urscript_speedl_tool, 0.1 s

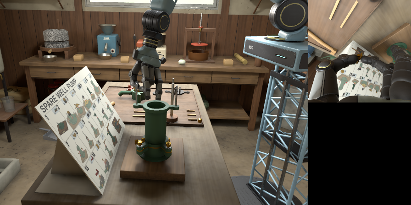R -56 340 979, -23 95 -20, 60 -2 -80, 7, tips 0 -17 158, 30 96 176, 0 14 160, -30 106 172. Base. Camera 1392, 1 37 93, 100 -2 0

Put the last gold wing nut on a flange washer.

speedl(in_tool([-0.072, 0.263, 0.030, -0.22, -0.05, -0.81]), a=5)
rq_move(255)
set_thumb([0.000, 0.000, 0.000])
set_index([0.000, 0.000, 0.000])
set_middle([0.000, 0.000, 0.000])
set_ring([0.000, 0.000, 0.000])
set_base([0.000, 0.000, 0.00])
